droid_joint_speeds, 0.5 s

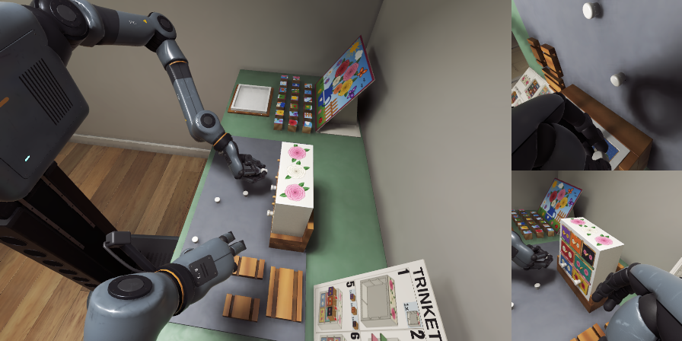R joints 94 97 -126 120 -31 18 143, 454 -178 239, -20 37 -91, 88 48 1, 74, tips 17 1 124, 28 92 125, 6 92 125, -13 40 66. L joints 34 66 -80 110 -29 -27 1, 551 149 107, 91 17 -37, 0 91 41, 7, tips 17 -35 123, 25 -59 125, 6 -58 124, -14 -43 56. Torso joints 746. Base. Camera 547 -357 719, -1 64 -77, 100 4 2

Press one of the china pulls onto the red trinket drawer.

[0.00, 0.00, 0.00, 0.00, 0.00, 0.00, 0.00, 0.23, 0.000, 0.000, 0.000, 0.000, 0.000, 0.000, 0.000, 0.000, 0.000, 0.000, 0.000, 0.000, -0.06, -0.15, 0.06, -0.14, -0.77, 0.00, -0.23, 1.00, 0.000, 0.000, 0.000, 0.000, 0.000, 0.000, 0.000, 0.000, 0.000, 0.000, 0.000, 0.000, 0.000, 0.000, 0.000, 0.000]
